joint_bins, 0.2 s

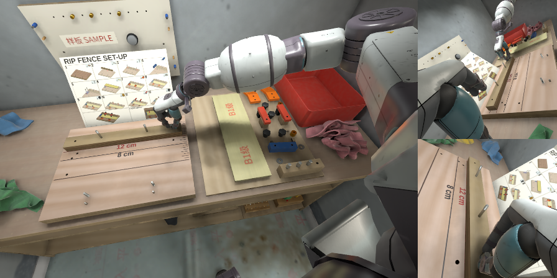R joints 98 52 -104 110 67 -37 20, 648 -120 90, -1 1 -100, 67 74 0, 1, tips 22 42 153, 24 71 155, 9 56 79. L joints 44 54 0 78 108 -98 -70, 635 512 241, 9 -33 -94, -22 91 -35, 119, tips 21 14 152, 30 -130 154, 6 -130 154. Torso joints 529. Base. Head -27 54. Camera 142 -34 656, 53 -27 -81, -46 -89 0

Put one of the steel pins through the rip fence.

128 128 128 128 128 128 128 5 128 127 128 128 129 128 128 128 128 128 128 128 128 128 128 128 255 128 128 128 128 128 128 128 128 128 128 128 128 128 128 128
